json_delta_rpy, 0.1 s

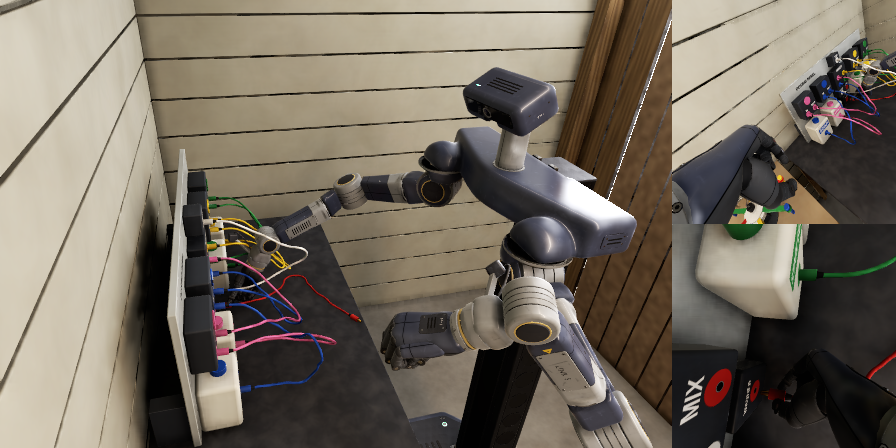R 674 -337 49, 61 56 -56, -6 -67 -74, 4, tips 15 33 125, 16 59 126, 7 45 63, -10 42 56, -22 42 51. L 406 343 441, 12 -25 -96, -88 43 -22, 12, tips 15 -28 124, 16 -66 125, 6 -44 75, -10 -40 66, -21 -39 59. Base. Camera 659 848 1014, -23 -83 -51, -97 25 2

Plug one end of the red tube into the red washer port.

{"right": {"position": {"x": 1.2, "y": 0.3, "z": 0.2}, "rotation": {"roll": 0.1, "pitch": 1.1, "yaw": -0.2}, "grip": 0.00}}
